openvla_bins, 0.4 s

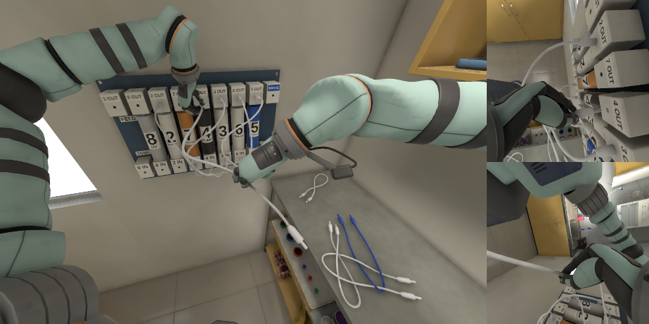R 4 44 327, -23 44 87, -88 28 -38, 0, tips 9 35 104, 15 38 104, 6 38 53. L -138 -179 516, 34 2 94, 52 -84 -17, 2, tips 12 -31 105, 17 -47 106, 4 -44 106. Base. Head 20 34. Camera 1512, -1 -81 -58

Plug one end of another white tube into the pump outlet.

127 127 132 128 128 128 0 128 128 128 128 128 128 128 128 128 127 126 131 127 128 128 0 128 128 128 128 128 128 128 128 128 128 128 128 128 128
